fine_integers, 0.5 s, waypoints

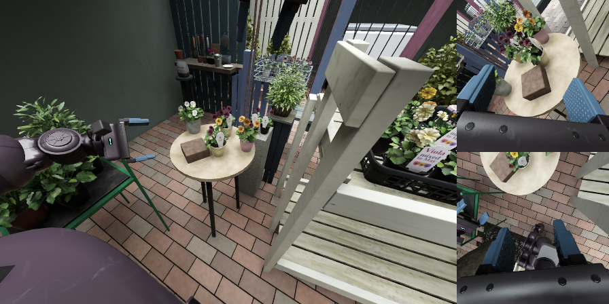R 583 152 1219, 23 28 -93, 46 -87 -15, 53. L 473 430 962, 84 -47 -26, -49 -47 -73, 94. Camera 272 41 1240, 65 36 -67, 48 -88 0
58253,15241,121921,-28081,-6625,-4322,5322,47318,43047,96209,-18138,14837,-17590,9400

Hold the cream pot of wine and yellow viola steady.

60697,16749,123405,-26775,-8476,-5374,5323,52380,40789,89763,-20350,6403,-19326,9400
